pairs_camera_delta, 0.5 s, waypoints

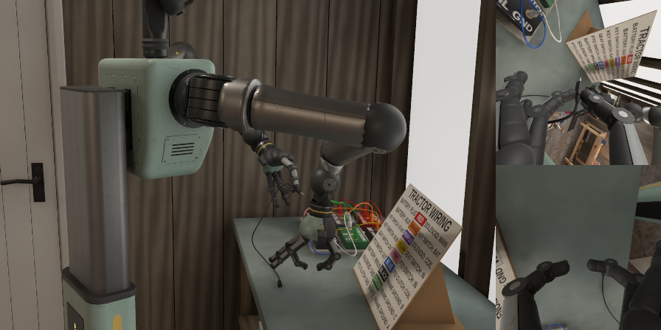R 164 268 1396, -12 98 18, -99 -10 -9, 22, tips 0 -21 129, 23 102 129, 0 19 131, -23 101 130. L 140 66 1680, 52 71 -47, 41 -69 -59, 4, tips 0 11 144, 23 -78 145, 0 -10 146, -23 -78 145. Base. Camera 606, 1 -98 -19

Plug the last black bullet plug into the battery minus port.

R: position x=+0 y=-43 z=+83 rotation rx=+0.0 ry=+2.1 rz=+0.5 grip=+1 thumb thumb_x=+0 thumb_y=+0 thumb_z=+0 index index_x=+0 index_y=+0 index_z=+0 middle middle_x=+0 middle_y=+1 middle_z=+0 ring ring_x=+0 ring_y=+2 ring_z=-1 | L: position x=+1 y=+0 z=+2 rotation rx=-0.1 ry=+0.0 rz=+0.0 grip=-4 thumb thumb_x=+0 thumb_y=-27 thumb_z=-15 index index_x=+0 index_y=+0 index_z=+0 middle middle_x=+0 middle_y=+39 middle_z=-28 ring ring_x=+0 ring_y=+0 ring_z=+0 | base forward=+0 left=+0 turn_left=+0.0
